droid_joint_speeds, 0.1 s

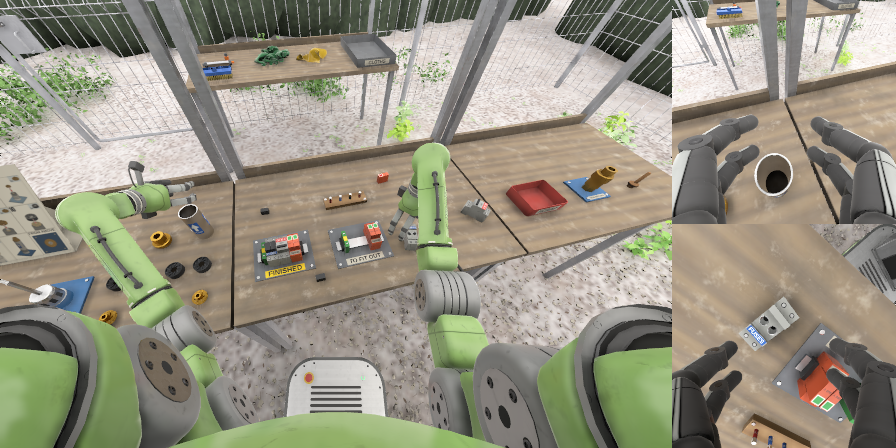R joints 3 -1 72 42 61 -149 -84, 542 -226 103, -1 0 -100, -78 63 1, 96, tips 18 -56 147, 18 56 147, -18 56 147, -18 -56 147. L joints 44 -14 76 55 66 -92 74, 587 467 213, 82 -6 -57, -9 -100 -1, 54, tips 18 35 147, 18 -35 146, -18 -35 146, -18 35 147. Torso joints 714. Base. Head 0 54. Camera 106 1 711, 58 0 -81, 0 -100 0

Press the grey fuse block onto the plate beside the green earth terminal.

[0.11, 0.00, 0.00, -0.04, 0.01, 0.04, -1.45, 0.23, 0.000, 0.000, 0.000, 0.000, 0.000, 0.000, 0.000, 0.000, 0.000, 0.000, 0.000, 0.000, 0.00, 0.02, -0.07, 0.06, 0.00, 0.00, 0.00, 0.57, 0.000, 0.000, 0.000, 0.000, 0.000, 0.000, 0.000, 0.000, 0.000, 0.000, 0.000, 0.000, 0.008, 0.000, 0.000, 0.00, 0.00, 0.00]
